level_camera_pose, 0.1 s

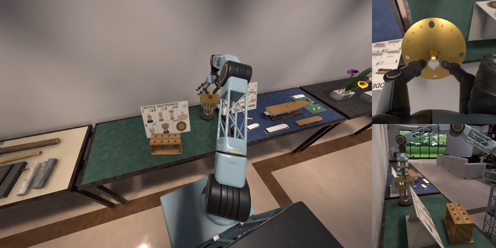R 231 658 993, -1 100 -1, -100 -1 -8, 36, tips 0 -31 176, 30 118 163, 0 28 178, -30 125 157. Base. Head -22 48. Camera 964, 0 74 67, 100 0 0
R558665498499600499400499492036t500500500i500500500m500500500r500500500 B500500500 E500500

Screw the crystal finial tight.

R558664498500600499410499456036t500501500i500507493
